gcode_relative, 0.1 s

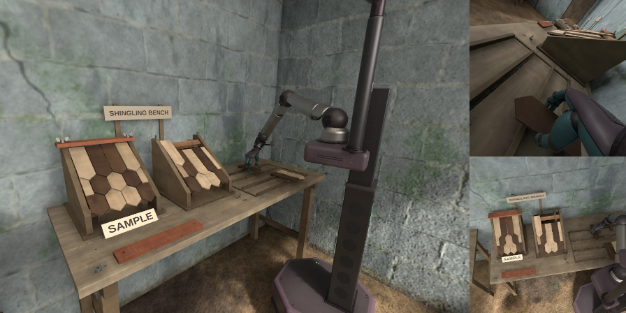R 577 -140 810, 0 1 -100, 19 98 1, 53, tips 16 13 125, 23 81 125, 6 81 125, -10 41 58, -21 40 53. Base. Camera -170 1168 1264, 55 -80 -25, -82 -57 4

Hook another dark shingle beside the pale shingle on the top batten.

G91 G1 X2.2 Y15.3 Z17.1 A-0.1 B-0.3 C0.0 S38.1
M100 (ring) -1.0 0.7 -1.3
